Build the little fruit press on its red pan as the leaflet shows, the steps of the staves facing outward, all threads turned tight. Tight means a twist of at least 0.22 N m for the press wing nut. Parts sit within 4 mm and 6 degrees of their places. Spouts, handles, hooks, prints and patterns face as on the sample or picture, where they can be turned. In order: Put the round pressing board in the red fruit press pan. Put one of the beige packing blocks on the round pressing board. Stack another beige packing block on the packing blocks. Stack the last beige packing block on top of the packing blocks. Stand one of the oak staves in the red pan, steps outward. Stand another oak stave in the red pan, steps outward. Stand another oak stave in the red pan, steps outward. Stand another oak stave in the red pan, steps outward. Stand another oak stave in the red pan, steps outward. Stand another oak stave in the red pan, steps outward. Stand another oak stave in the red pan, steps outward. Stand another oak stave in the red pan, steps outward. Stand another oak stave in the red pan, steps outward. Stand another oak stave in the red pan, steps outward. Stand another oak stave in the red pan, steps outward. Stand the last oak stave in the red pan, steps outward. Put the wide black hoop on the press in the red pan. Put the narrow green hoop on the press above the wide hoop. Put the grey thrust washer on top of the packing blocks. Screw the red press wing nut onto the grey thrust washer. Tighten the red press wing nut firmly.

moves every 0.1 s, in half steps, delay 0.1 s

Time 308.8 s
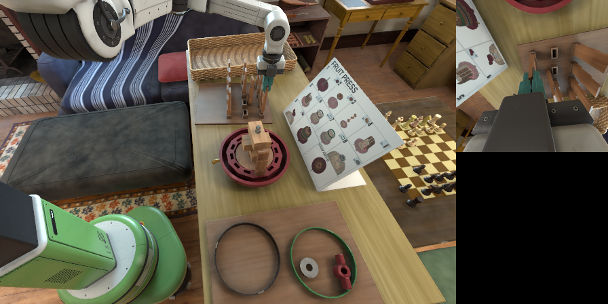C555 R539634419500600500400500498008e460554429

R498438441500454500500e505464504
R499444421500436500500e513466501
R500448411500426500500e522472497
R498450405498420501500e525480495
R498452405498420501500e533478492
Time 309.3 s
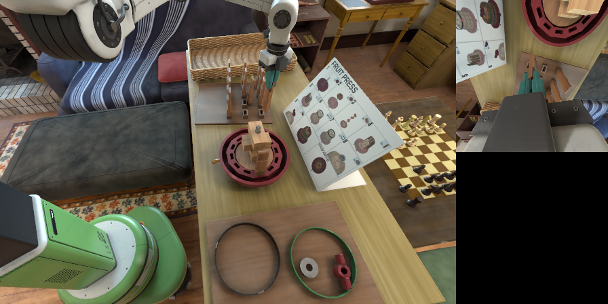C555 R539618401500600501413501450008e462545429

R498452405500420500500
R501450405500420500500
R501450405498420501500
R501452405497420499500e551478482
R498456405499420498500
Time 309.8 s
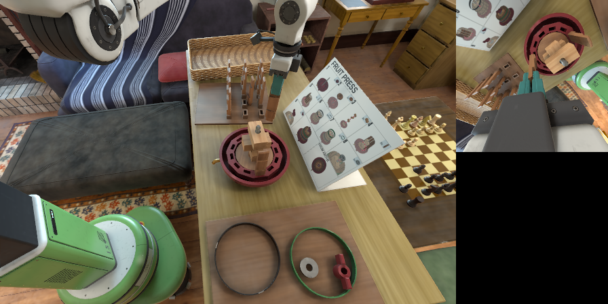C555 R538605376500600500469500405008e472540426

R498456405500422500500
R499462406500422500500e562476467
R500466408500420500500e561474466
R498484409498424501500e562484460
R500506418499432498500e558502461
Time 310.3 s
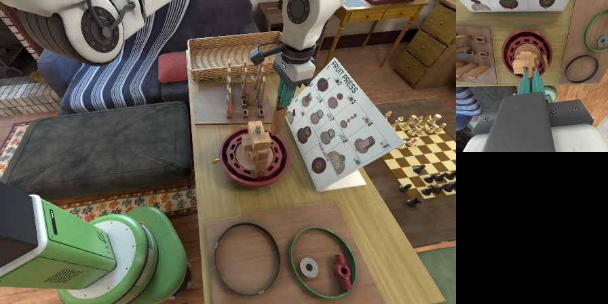C555 R538595351500600500539500408008e487533418

R500544447499456498500e538526474
R499576477500478500500e518544490
R499592496e507554495
R499590498e500554500
R500586500e499552498
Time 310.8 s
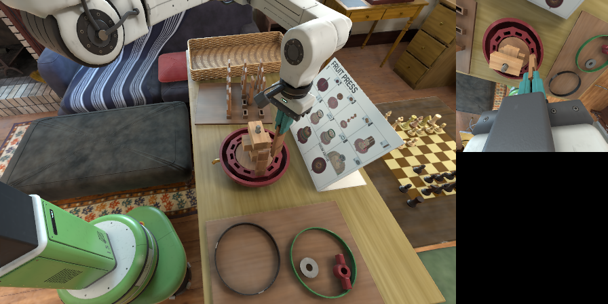C555 R538611342500600500563501422008e496540412

R500580500e499546496
R500562500e499538496
R500538500e499522498
R500518500e498508501
hold
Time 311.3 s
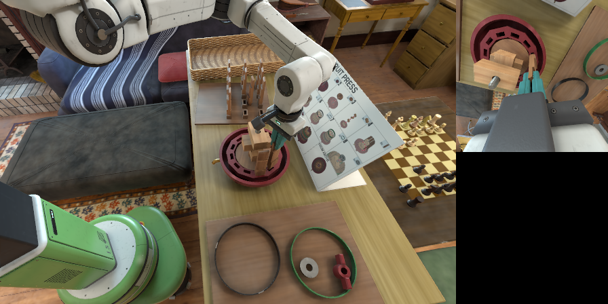C555 R538628342500600501563501422008e496551411

hold
hold
R498504501
R498510501497500499500
R500516500
R500518500
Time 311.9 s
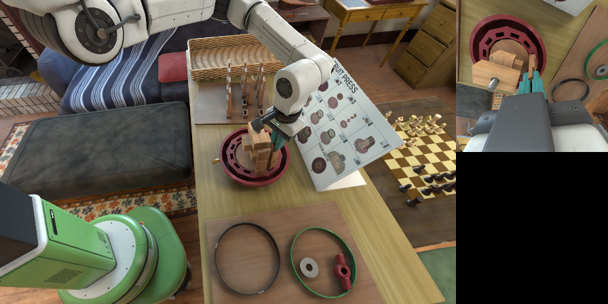C555 R537629342500600500563500422008e496552411

R500518500
R500520500
R500522500
R499524498
R499524498
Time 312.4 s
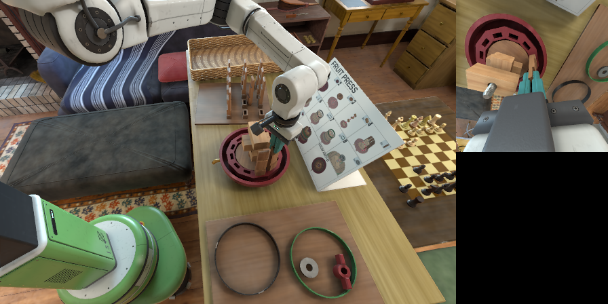C555 R538633342500600499562499422008e495555411

R500522500
R500516500
hold
R499504498
R499498498e503492501
R499496498
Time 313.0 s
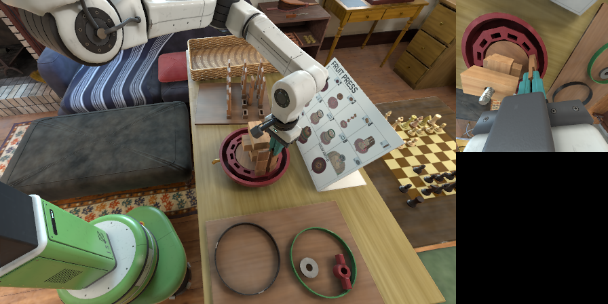C555 R538636342500600499562500422008e495557410

hold
R499496498500502500500
hold
hold
R500498500500500500500
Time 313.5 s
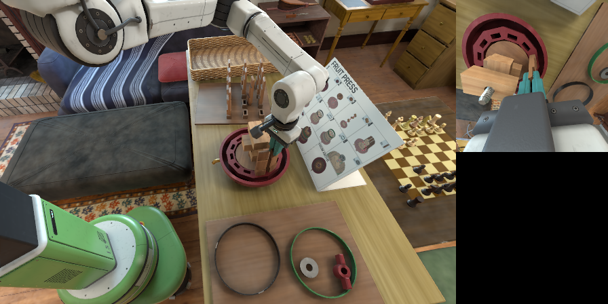C555 R538636342500600500562500421008e496556410

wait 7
R500498500500500500518
hold
hold
hold
hold
hold
hold
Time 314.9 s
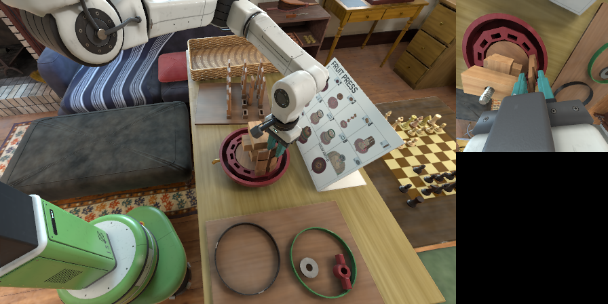C555 R538636342500600500562500421026e496556410

R499492498
R500478500
R498454501
R498430504500498500500
R489424522500492500500e480452524
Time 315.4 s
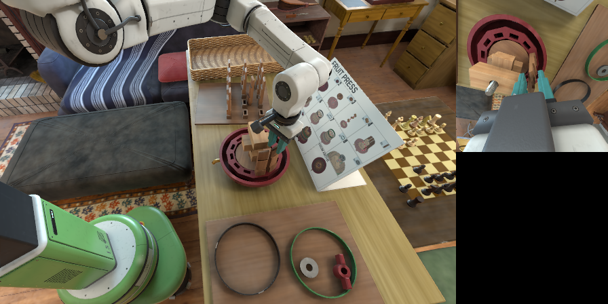C555 R538629342500600500562500422026e496553411

R474438551498482501500e451458541
R460464580500474500500e422474553
R453492598500468500500e401488558
R448510605500466500500e392496552
R448516608500466500500e385498547
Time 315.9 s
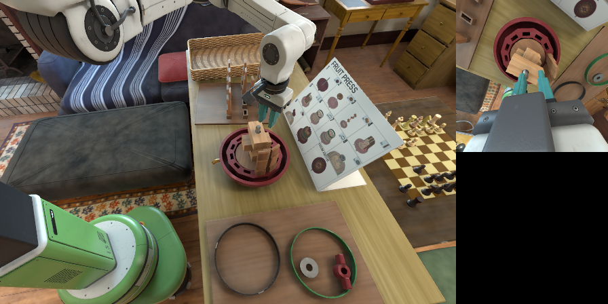C555 R529619360501600500577499436026e480545422

R447516607500466500500e382512537
R448520608501464502500e378534527
R448522608501464502500e379536517
R448522605500466500500e392516508
R448522605500466500500e399504504
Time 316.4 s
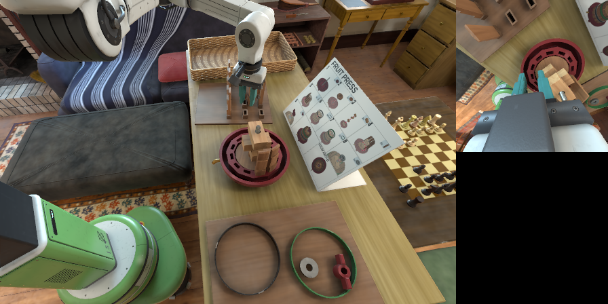C555 R516624389500600500593500464026e449550431

R448522605501466502500e410502499
R452520600501468502500e419506495
R456520588500472500500e437504492
R466514567500478500500
R479508543502486499500
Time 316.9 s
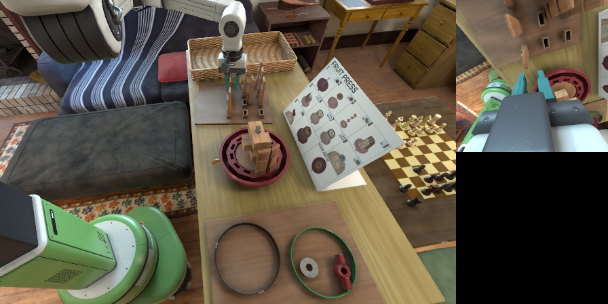C555 R503630415500600499600500492026e426551431

R490504524502492499500
hold
hold
hold
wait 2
R502510499
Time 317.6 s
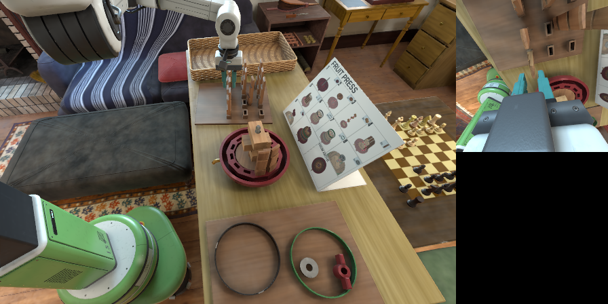C555 R501631419501600500600499497026e421552430

R502522499501502502500
R502536499
R502544499500502500474
R500540500
R500526500
